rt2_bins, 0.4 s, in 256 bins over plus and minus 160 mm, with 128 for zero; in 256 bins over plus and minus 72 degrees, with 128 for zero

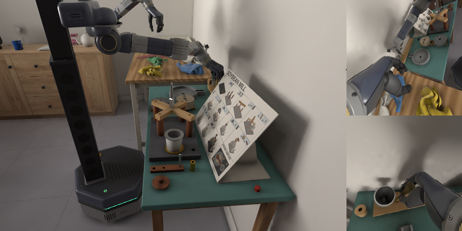R 718 -130 838, 25 14 -96, 64 -76 6, 5, tips 15 36 124, 24 54 125, 7 58 125, -10 40 61, -21 40 55. L 442 207 1100, 0 0 -100, -45 89 0, 40, tips 15 -19 124, 24 -74 125, 7 -74 125, -10 -40 66, -21 -39 60. Base. Camera -42 -1138 1301, 35 78 -51, 91 -41 -1

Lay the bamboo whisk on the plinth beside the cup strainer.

0 120 120 205 128 128 131 255 127 129 128 128 128 128 127 127 127 128 128 126 127 128 126 128 128 128 128 128 128 149 128 128 128 128 128 128 128 128 128 128 128 128 128 128 128 128 128 128
